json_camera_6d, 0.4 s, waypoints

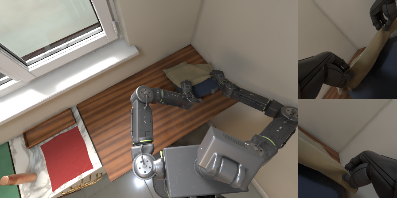R 431 -155 1077, -3 -6 100, -19 -98 -7, 1, tips 13 38 102, 18 52 106, 3 50 105, -10 45 101, -23 44 92. L 256 -89 1061, 7 -7 100, -4 100 7, 0, tips 20 -40 101, 19 -54 106, 3 -49 105, -11 -44 102, -24 -45 92. Base. Camera 1068, -5 -37 -93
{"right": {"position": [0.431, -0.155, 1.077], "rotation": [-0.981, 0.192, -0.018, -0.190, -0.979, -0.066], "gripper": 0.001, "thumb": [0.013, 0.038, 0.102], "index": [0.018, 0.052, 0.106], "middle": [0.003, 0.050, 0.105], "ring": [-0.010, 0.045, 0.101], "little": [-0.023, 0.044, 0.092]}, "left": {"position": [0.256, -0.089, 1.061], "rotation": [0.996, 0.045, -0.071, -0.040, 0.997, 0.069], "gripper": 0.000, "thumb": [0.020, -0.040, 0.101], "index": [0.019, -0.054, 0.106], "middle": [0.003, -0.049, 0.105], "ring": [-0.011, -0.044, 0.102], "little": [-0.024, -0.045, 0.092]}, "base": [0.000, 0.000, 0.000]}

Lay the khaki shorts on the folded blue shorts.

{"right": {"position": [0.439, -0.134, 1.086], "rotation": [-0.981, 0.192, -0.018, -0.191, -0.980, -0.053], "gripper": 0.000, "thumb": [0.018, 0.065, 0.085], "index": [0.016, 0.028, 0.095], "middle": [0.004, 0.039, 0.100], "ring": [-0.010, 0.044, 0.100], "little": [-0.023, 0.044, 0.092]}, "left": {"position": [0.264, -0.068, 1.069], "rotation": [0.996, 0.044, -0.074, -0.039, 0.997, 0.060], "gripper": 0.000, "thumb": [0.018, -0.064, 0.086], "index": [0.016, -0.029, 0.096], "middle": [0.004, -0.040, 0.100], "ring": [-0.011, -0.044, 0.102], "little": [-0.024, -0.045, 0.092]}, "base": [0.000, 0.000, 0.000]}
